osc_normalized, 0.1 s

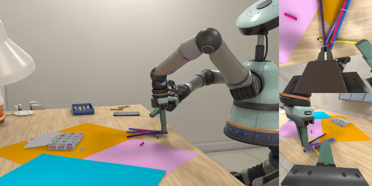R 417 296 75, 24 90 -36, 96 -26 -1, 0. L 339 344 34, -9 -7 -99, 63 -78 0, 6. Camera -229 1531 417, 49 -85 -17, -87 -50 0

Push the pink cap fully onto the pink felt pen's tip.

[-0.002, -0.039, 0.010, 0.000, 0.000, 0.000, 1.00, -0.005, -0.002, 0.001, 0.000, 0.000, 0.009, 1.00]
